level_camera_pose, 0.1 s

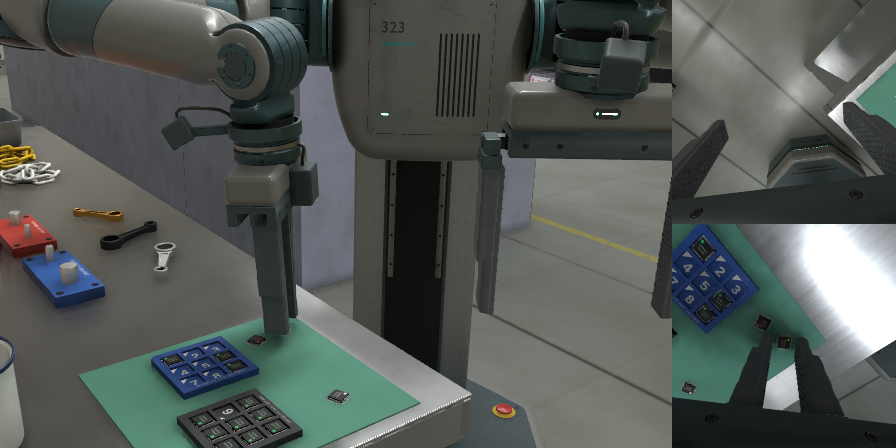R -55 357 705, 6 100 0, 19 -1 98, 25. L 190 261 548, 0 100 0, -100 0 5, 128. Camera 377, 0 34 94, 100 0 0
R486589426506600500519499598025 L548565387500600500400500505128

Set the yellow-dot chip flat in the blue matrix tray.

R486591426506600499519500598025
